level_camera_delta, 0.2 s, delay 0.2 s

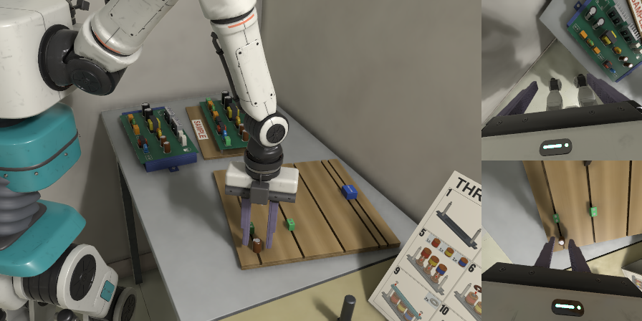R 52 596 640, 0 100 0, 99 0 -16, 35. L -434 466 1078, 0 100 0, 97 0 -23, 128. Base. Camera 643, 2 54 84, 100 -3 0

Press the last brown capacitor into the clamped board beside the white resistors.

R501513500500503500500 L500500500 B500500500
